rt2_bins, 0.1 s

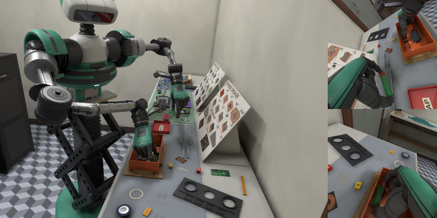R 481 -60 837, 31 19 -93, 51 -86 -1, 44, tips 14 7 124, 15 87 125, 6 45 63, -10 43 56, -22 42 51. L 403 210 931, 0 0 -100, -77 64 0, 40, tips 16 -10 125, 15 -86 125, 6 -45 63, -10 -43 56, -22 -42 51. Base. Camera 917 -659 1347, -52 77 -37, 82 58 5

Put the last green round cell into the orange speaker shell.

0 128 128 128 128 128 128 127 128 127 128 128 129 128 128 128 128 128 128 128 128 128 128 128 128 128 128 128 128 189 128 128 128 128 128 128 128 128 128 128 128 128 128 128 128 128 128 128
